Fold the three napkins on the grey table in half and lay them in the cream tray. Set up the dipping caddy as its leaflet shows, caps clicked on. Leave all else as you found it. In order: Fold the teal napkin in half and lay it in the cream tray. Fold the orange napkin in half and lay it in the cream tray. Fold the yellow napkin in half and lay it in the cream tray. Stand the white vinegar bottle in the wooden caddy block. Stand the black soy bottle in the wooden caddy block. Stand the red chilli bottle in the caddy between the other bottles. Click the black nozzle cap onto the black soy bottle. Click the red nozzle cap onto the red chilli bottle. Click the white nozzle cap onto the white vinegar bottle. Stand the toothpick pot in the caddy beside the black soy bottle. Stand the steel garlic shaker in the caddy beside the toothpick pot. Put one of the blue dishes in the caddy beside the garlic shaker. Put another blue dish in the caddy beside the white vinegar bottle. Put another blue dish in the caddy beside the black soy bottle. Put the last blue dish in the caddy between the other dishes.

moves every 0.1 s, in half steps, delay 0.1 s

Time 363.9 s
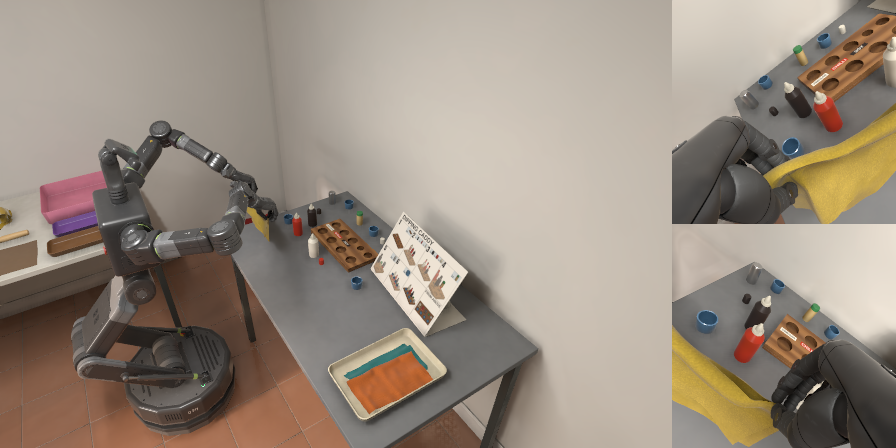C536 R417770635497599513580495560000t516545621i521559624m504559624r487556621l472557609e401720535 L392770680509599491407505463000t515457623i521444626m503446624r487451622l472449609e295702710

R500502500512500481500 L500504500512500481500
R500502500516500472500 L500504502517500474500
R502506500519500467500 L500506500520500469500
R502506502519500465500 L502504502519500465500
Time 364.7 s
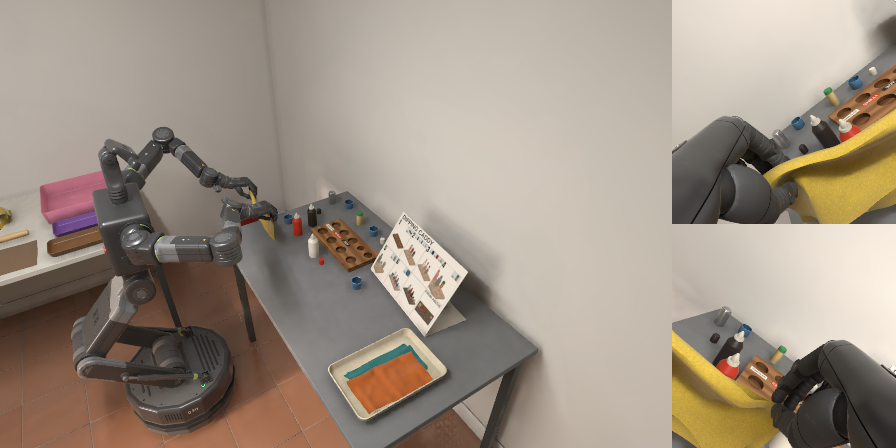C536 R420772637533589533570454555000t516545621i521559624m504559624r487556621l472557609e401728530 L394772682544589511417545468000t515457623i521444626m503446624r487451622l472449609e294711714

R500504502515500474500 L502502500515500474500
R500504502509500484500 L502502500511500483500
R500500500504500491500 L502500500504500491500
L500500500
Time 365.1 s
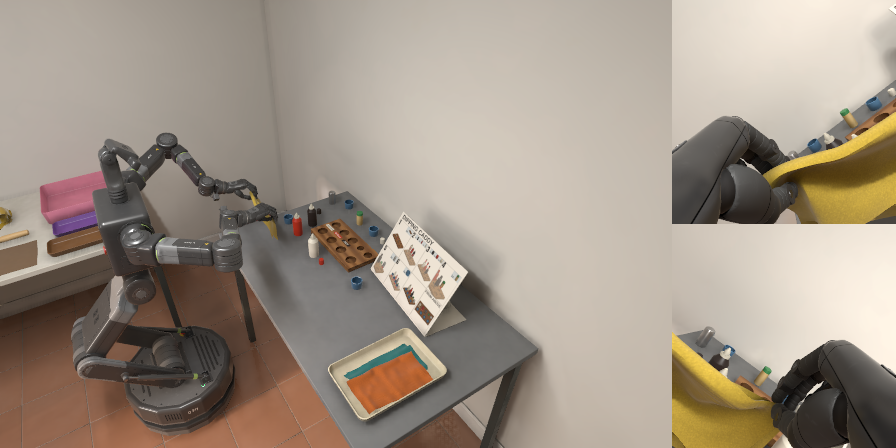C536 R421772638545580540562440550000t516545621i521559624m504559624r487556621l472557609e401734530 L396772682557580518425560473000t515457623i521444626m503446624r487451622l472449609e294719717

hold
hold
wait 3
B500496500
B501488499
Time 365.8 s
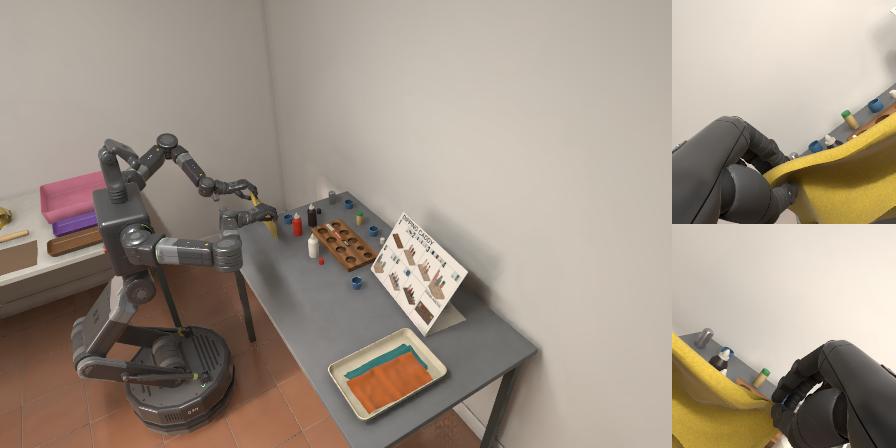C536 R421773638546579540562439550000t516545621i521559624m504559624r487556621l472557609e401735530 L396773682558579518425561473000t515457623i521444626m503446624r487451622l472449609e294720717

B501477497
B502466496
B503457496
L502496491502500500500 B503449495
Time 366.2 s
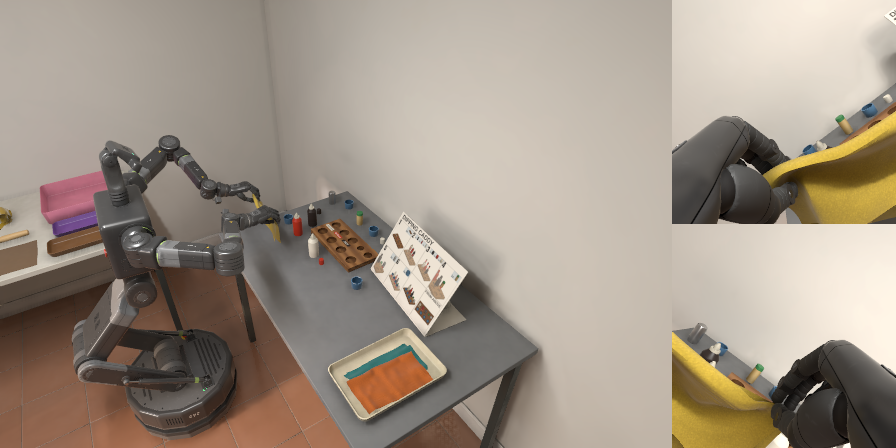C536 R425772630546579539562439550000t516545621i521559624m504559624r487556621l472557609e406735521 L401773675558579517425561473000t515457623i521444626m503446624r487451622l472449609e300720709

R500498498 L500498498 B503443494
B503439494
B504436494
B504434493
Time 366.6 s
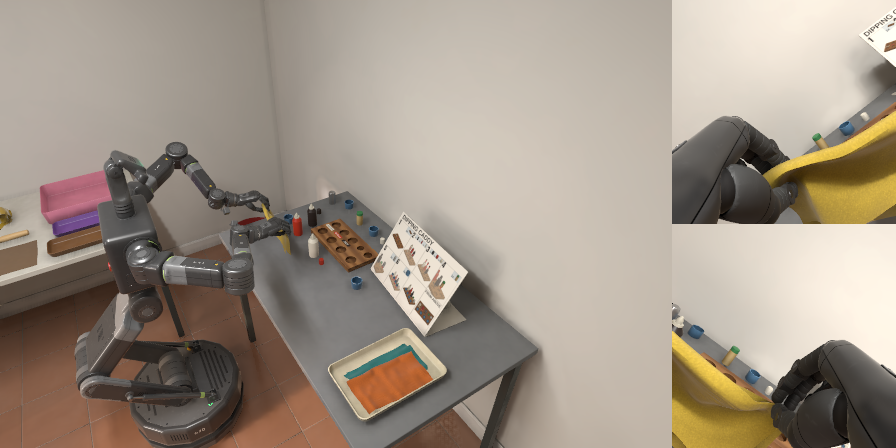C536 R439773607547579539563439549000t516545621i521559624m504559624r487556621l472557609e417735500 L415772653559579517425561475000t515457623i521444626m503446624r487451622l472449609e315720689

B503435493
B503437493
B503441494
B503448494
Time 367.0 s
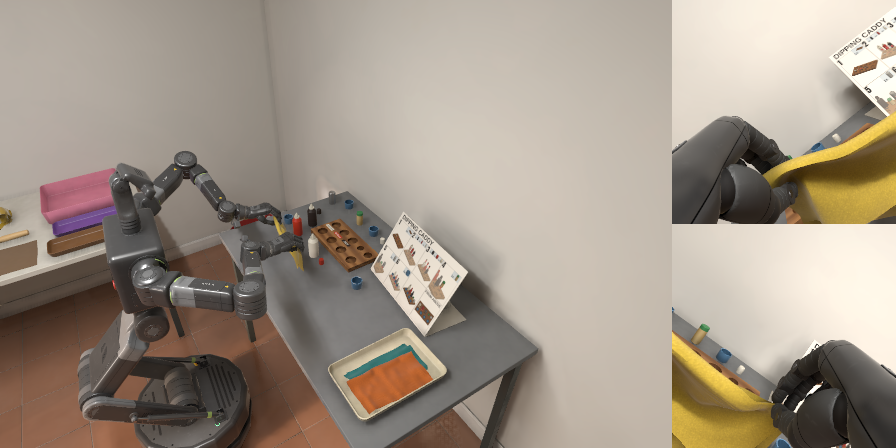C536 R454773581548579538564439547000t516545621i521559624m504559624r487556621l472557609e430735474 L431773626559579516424561476000t515457623i521444626m503446624r487451622l472449609e331721665

B503455495
B502463496
B502473498
B501483499
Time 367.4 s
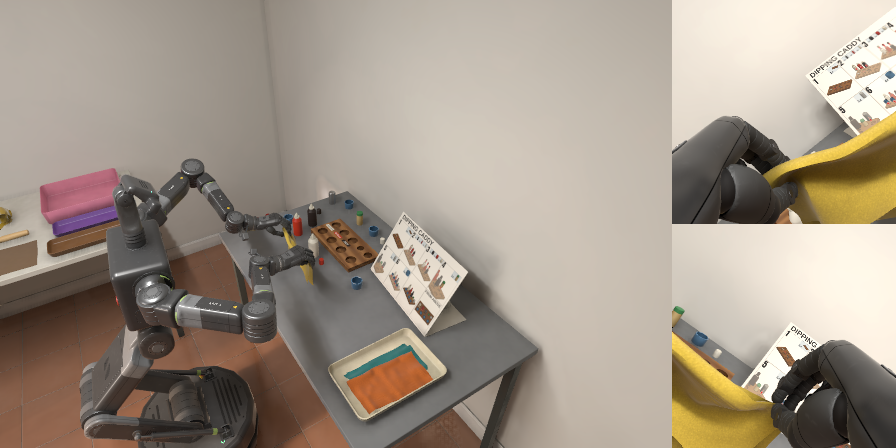C536 R465773562548579538564439546000t516545621i521559624m504559624r487556621l472557609e439735456 L443773607559579515424561478000t515457623i521444626m503446624r487451622l472449609e343721648

B501493498
B504496492
B511492482
B518484469
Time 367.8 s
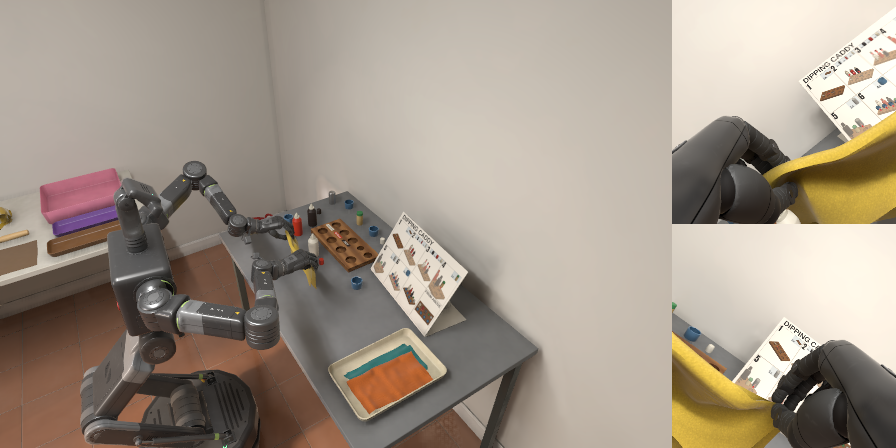C536 R468772557549579537565439546000t516545621i521559624m504559624r487556621l472557609e442735451 L446772603560579514424561478000t515457623i521444626m503446624r487451622l472449609e347721644

B525477456
B530471446
B535466437
B539463431
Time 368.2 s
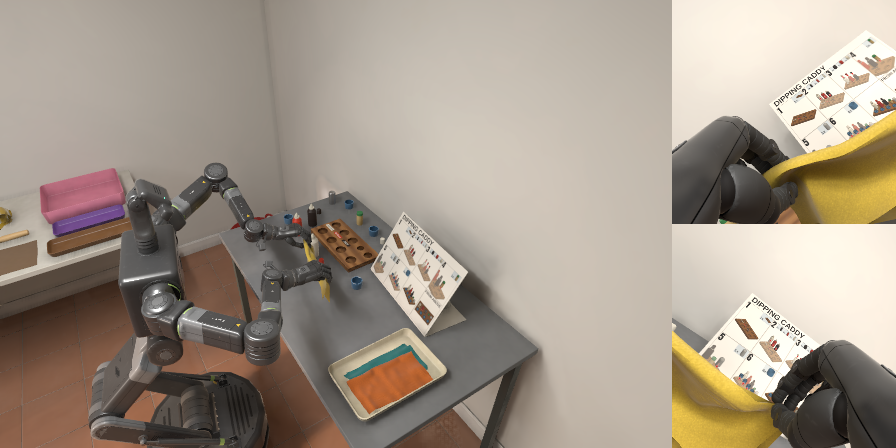C536 R484772536553579531570439538000t516545621i521559624m504559624r487556621l472557609e445735433 L468773584561579507422561488000t515457623i521444626m503446624r487451622l472449609e375721637

B542460425
B543458422
B543458422
B543458422
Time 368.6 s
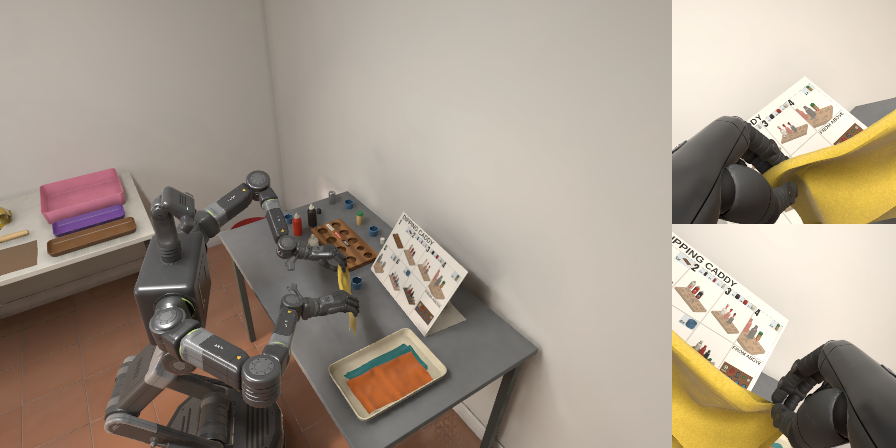C536 R507773495558579519576439522000t516545621i521559624m504559624r487556621l472557609e447735403 L502773546561579494421561504000t515457623i521444626m503446624r487451622l472449609e422721617

B541461426
B538464432
B534467438
B529473449
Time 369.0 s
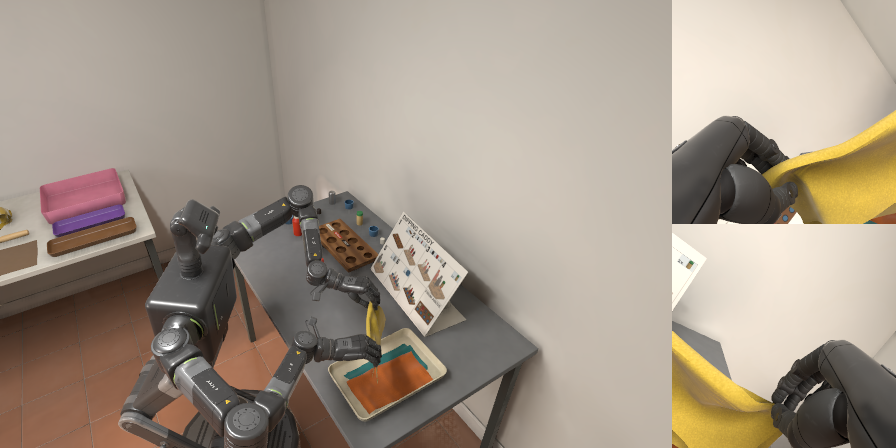C536 R521773448561579506579439505000t516545621i521559624m504559624r487556621l472557609e442735372 L526773499558579481424561522000t515457623i521444626m503446624r487451622l472449609e464720586

B523479459
B517485471
B509491483
hold
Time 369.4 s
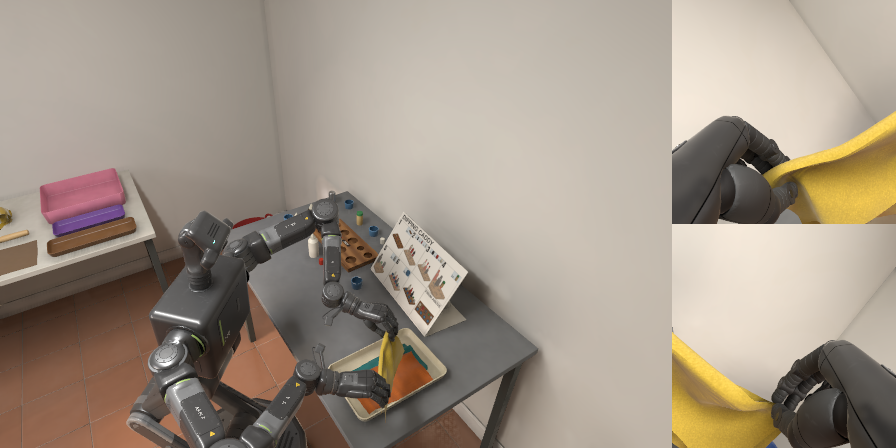C536 R524773420561579498579439494000t516545621i521559624m504559624r487556621l472557609e435735355 L536773469555579474427561531000t515457623i521444626m503446624r487451622l472449609e485720565

hold
hold
hold
hold
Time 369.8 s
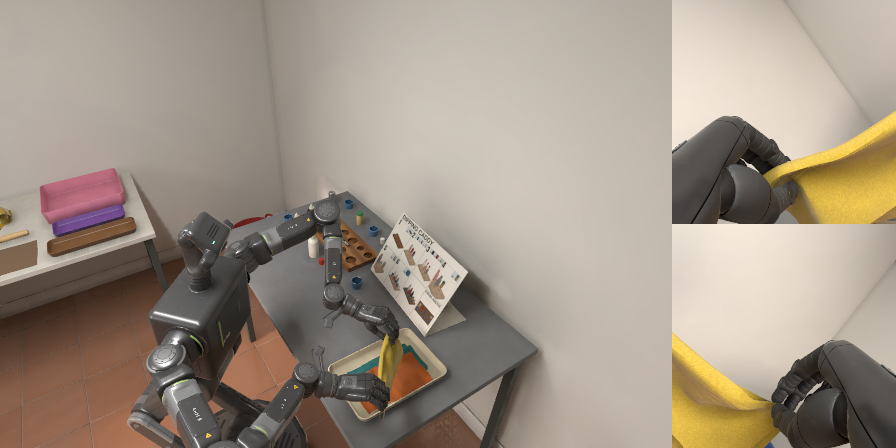C536 R523772419561579497579439494000t516545621i521559624m504559624r487556621l472557609e435735353 L536772468555579473428561532000t515457623i521444626m503446624r487451622l472449609e486721563

hold
hold
hold
hold
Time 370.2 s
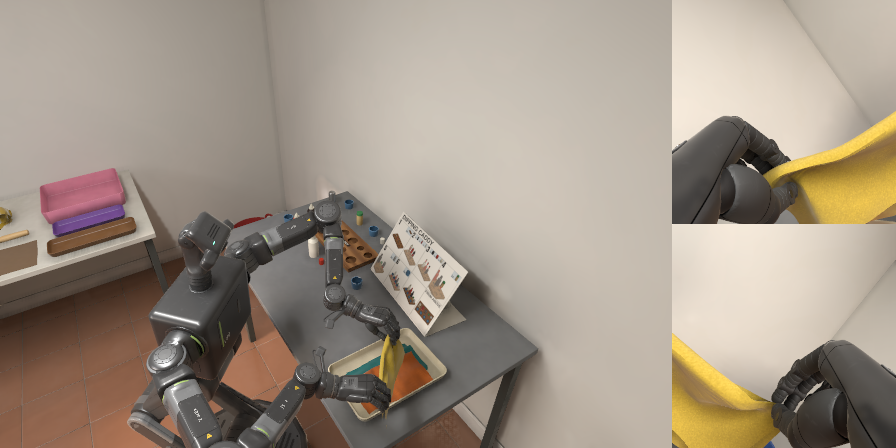C536 R523773418561579497579439494000t516545621i521559624m504559624r487556621l472557609e435735353 L536773468555579473428561532000t515457623i521444626m503446624r487451622l472449609e486721563

hold
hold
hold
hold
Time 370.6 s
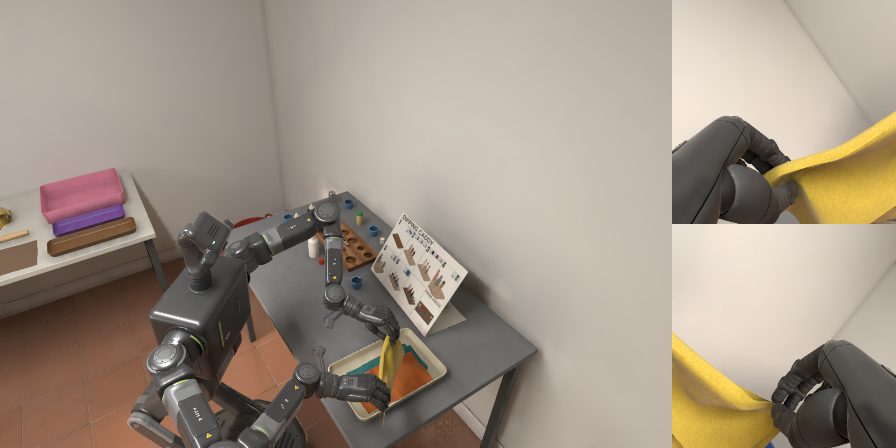C536 R523772418561579497579439494000t516545621i521559624m504559624r487556621l472557609e435735353 L536773468555579473428561532000t515457623i521444626m503446624r487451622l472449609e486721563

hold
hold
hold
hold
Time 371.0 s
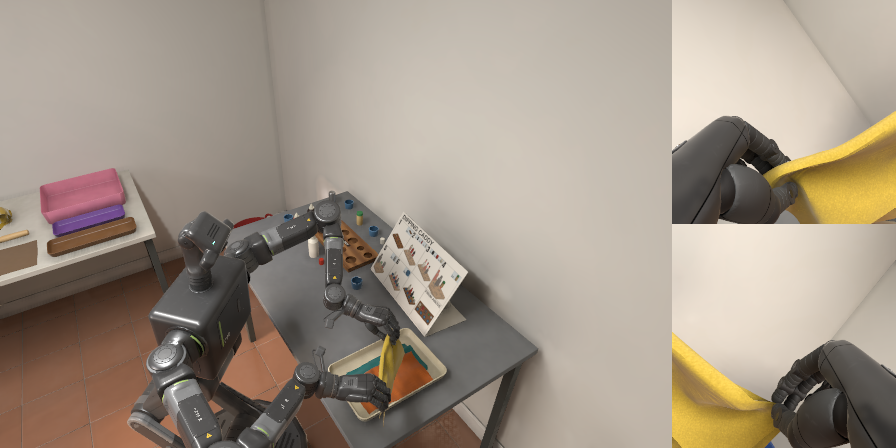C536 R523772418561579497579439494000t516545621i521559624m504559624r487556621l472557609e435735353 L536773468555579473428561532000t515457623i521444626m503446624r487451622l472449609e486721563

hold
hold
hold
Le500522508
Le500552516
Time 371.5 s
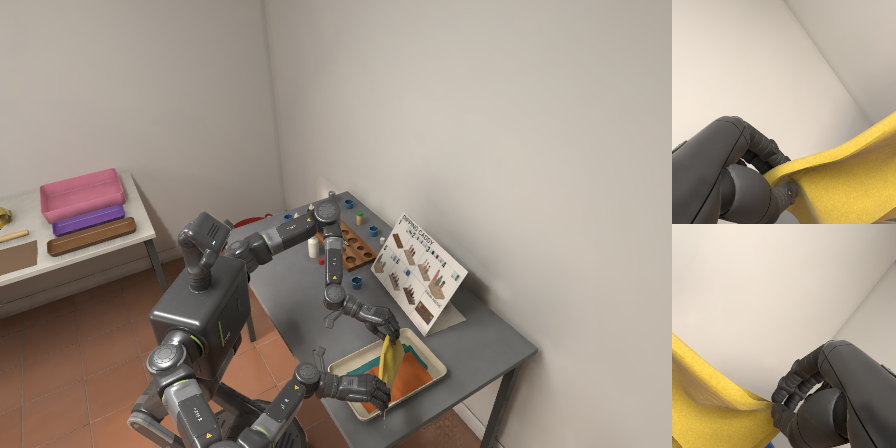C536 R523772418561579497579439494000t516545621i521559624m504559624r487556621l472557609e435735353 L536773468555579473428561532000t515457623i521444626m503446624r487451622l472449609e486722563

Le498572521
L498498502e496580519
Le494576518
Le492574512
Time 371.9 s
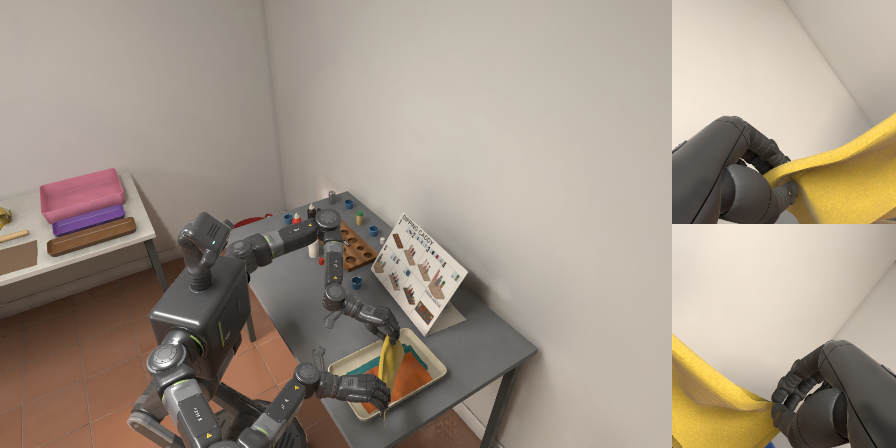C536 R523772418561579497579439494000t516545621i521559624m504559624r487556621l472557609e435735353 L536773468555579473427561532000t515457623i521444626m503446624r487451622l472449609e486736567

L498496500500500498500e492574508
Le489576506
Le488574501
Le485574499
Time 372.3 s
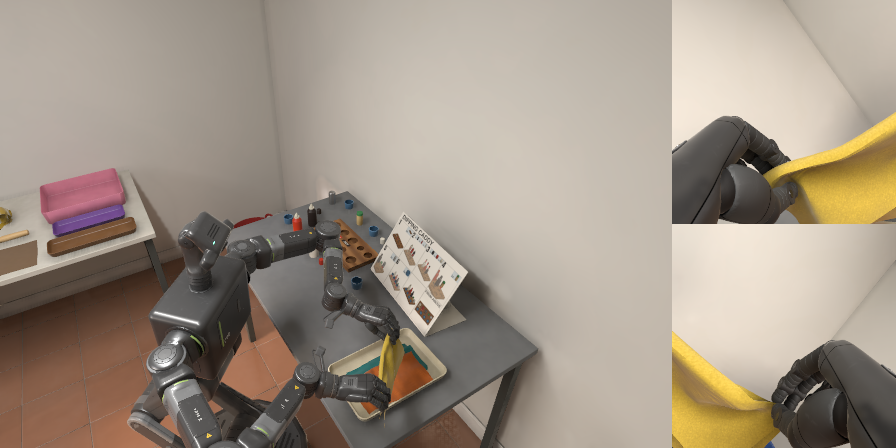C536 R523772418561579497579439494000t516545621i521559624m504559624r487556621l472557609e435735353 L536772468555579473427561532000t515457623i521444626m503446624r487451622l472449609e484750568

Le484574493
L500498500e483576489
L500496500500500498500e481576486
Le479578480
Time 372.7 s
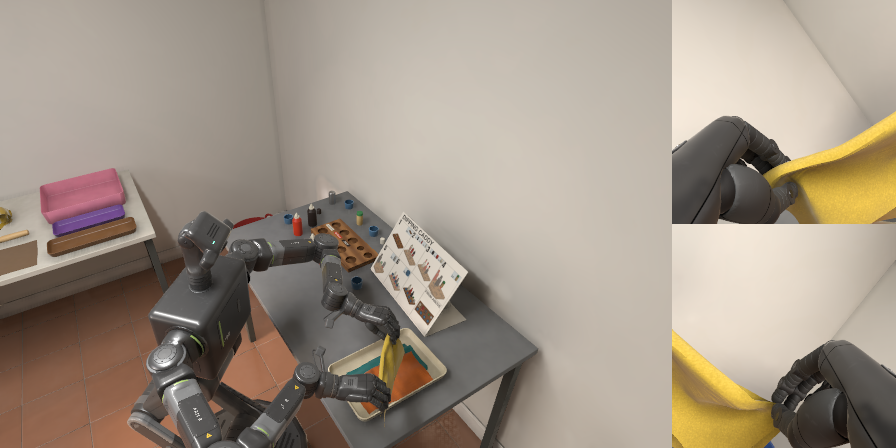C536 R523772418561579497579439494000t516545621i521559624m504559624r487556621l472557609e435735353 L536773468555579473427561532000t515457623i521444626m503446624r487451622l472449609e482760567

Le476576475
Le473578469
Le471576463
R497498503 L498498502e477556472
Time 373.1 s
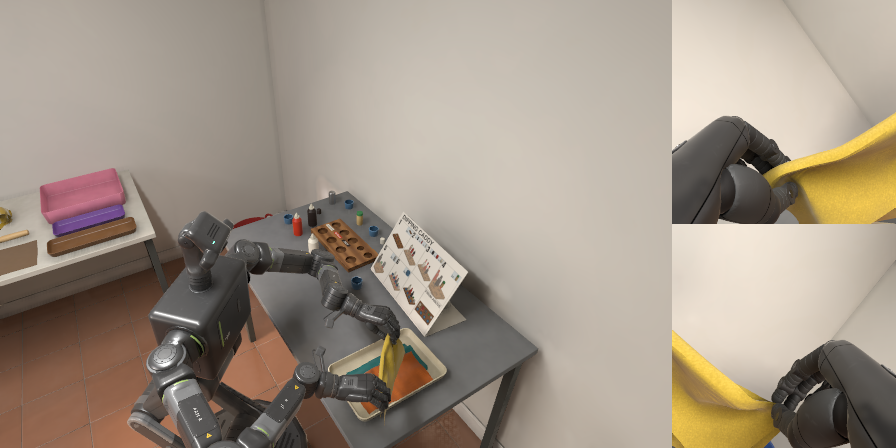C536 R523772418561579497579439494000t516545621i521559624m504559624r487556621l472557609e435735353 L536772468555579473427561532000t515457623i521444626m503446624r487451622l472449609e477775563

R495500505500502502500 L501500506500502500500e488526490
R493500514501504504500 L502500510502504502500
R490500521503508505500 L503504516503508505500
R486502530504510507500 L507504523504510507500
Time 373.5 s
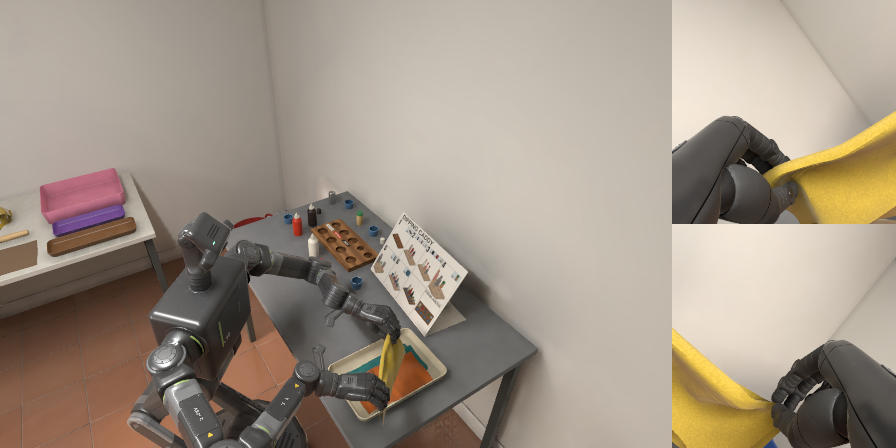C536 R522773420559581497580441491000t516545621i521559624m504559624r487556621l472557609e437735355 L536773469553581473427559535000t515457623i521444626m503446624r487451622l472449609e474781561

R483504536504514509500 L511506530504514509500
R481506545505516511500 L512508534506518511500
R479506552505520513500e555496555 L513508538507520513500
R477506554505520515500 L515510540507520515500
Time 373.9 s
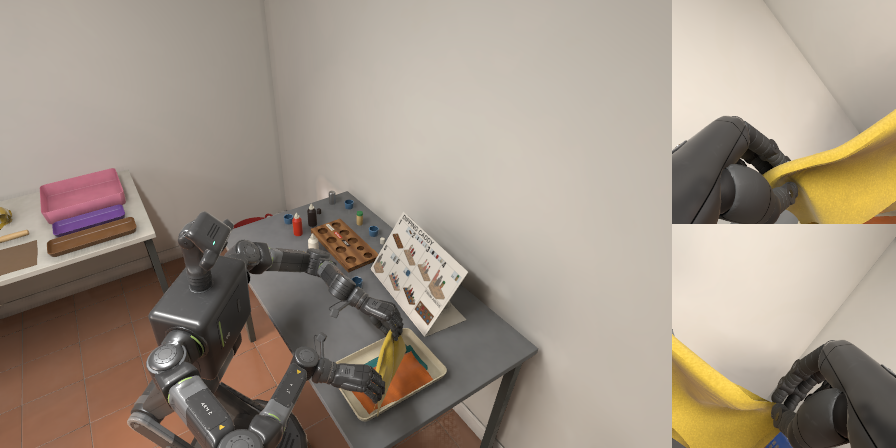C536 R520774427554584494582446483000t516545621i521559624m504559624r487556621l472557609e443735360 L538775474545584471428554543000t515457623i521444626m503446624r487451622l472449609e473777568

R476506557505520515500 L515510540508520517500
R476508557505520515500 L516510537507520515500
R474508559505520515500 L516510535507522515500
R474506561507522515500e545506576 L516510535507522515500
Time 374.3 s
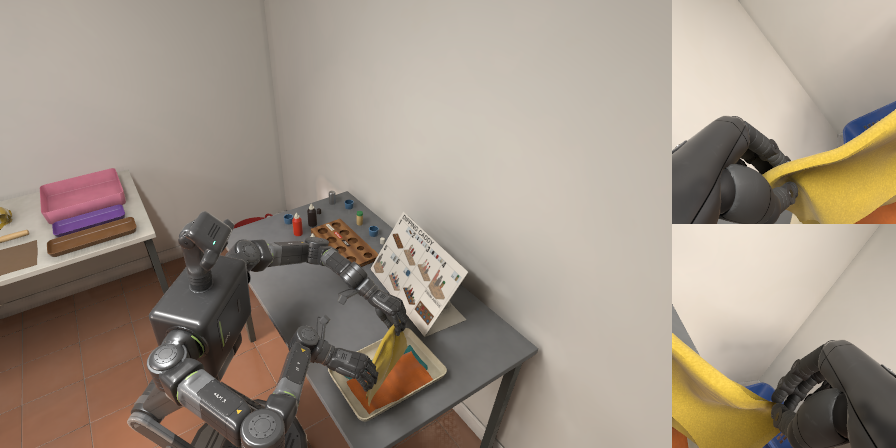C536 R515776438544589491584456469000t516545621i521559624m504559624r487556621l472557609e453736371 L541778482532590470429544556000t515457623i521444626m503446624r487451622l472449609e472769575

R476506560507522515500e541506577 L514508534507522515500
R476508559505520515500 L513510532507520515500
R476510560505520515500e533506577 L513514530508520517500
R478508560507520515500e529486578 L513510530507520515500
